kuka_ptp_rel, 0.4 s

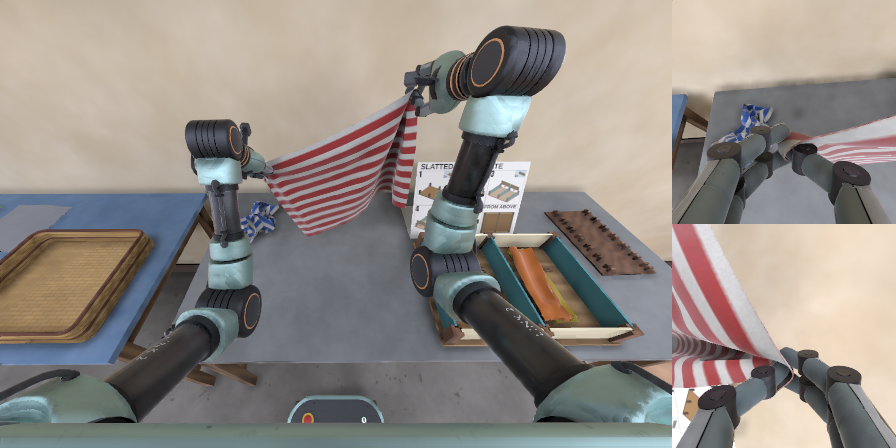R joints 54 -7 112 4 -101 -1, 661 -171 556, 89 17 -42, 42 0 91, 0, tips 0 -4 145, 12 3 148, -12 3 147. L joints 40 -6 105 -6 -103 81, 660 212 357, 67 0 -74, -9 -99 -8, 0, tips 0 4 145, 12 -3 148, -12 1 146. Torso joints 747. Base. Head 0 48. Camera 131 0 727, 67 0 -74, 0 -100 0

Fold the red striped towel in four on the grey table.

R: PTP_REL {A1 0.66, A2 -0.54, A3 -0.19, A4 -0.38, A5 0.25, A6 0.11}
L: PTP_REL {A1 0.05, A2 -0.08, A3 -0.03, A4 -0.02, A5 -0.05, A6 1.54}
L: GRIP(0.5)
